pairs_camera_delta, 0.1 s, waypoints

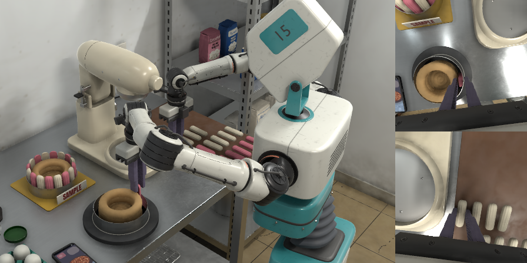R -78 40 2140, -3 85 53, 66 -38 65, 24. L -183 164 1806, -3 84 53, 63 -40 66, 20. Camera 1204, 3 -84 -54

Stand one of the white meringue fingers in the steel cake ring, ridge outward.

R: position x=+0 y=-2 z=-1 rotation rx=+0.4 ry=+0.2 rz=-0.1 grip=-1 | L: position x=+0 y=-2 z=-1 rotation rx=+0.2 ry=+0.1 rz=-0.1
